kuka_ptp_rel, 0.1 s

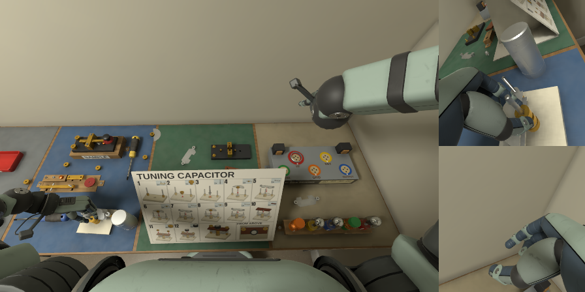R joints 145 22 24 126 51 31 60, 543 -259 332, 53 19 -82, 56 -81 18, 18, tips 13 19 105, 13 60 106, 5 37 62, -8 34 55. L joints 111 64 -18 84 -31 -49 -103, 265 435 54, -27 -19 -95, -47 88 -4, 9, tips 13 -21 105, 14 -49 106, 5 -38 55, -9 -35 49. Torso joints 831. Base. Head 0 58. Camera 123 2 748, 53 0 -85, 0 -100 0

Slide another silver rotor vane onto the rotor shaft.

R: GRIP(17.8)
L: PTP_REL {A1 -0.02, A2 -0.04, A3 0.02, A4 0.10, A5 0.03, A6 0.10, A7 -0.02}
L: GRIP(0.0)
